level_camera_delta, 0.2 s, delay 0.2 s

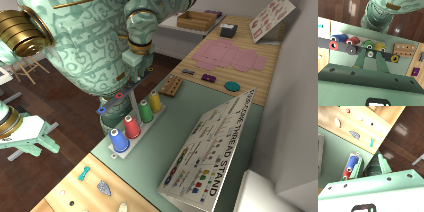R -342 362 171, 2 100 1, -99 2 -14, 42. L -99 324 441, -22 96 15, 56 0 83, 30. Base. Camera 604, -4 75 66, 100 6 0

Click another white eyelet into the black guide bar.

R500500500 L524468542500509500500
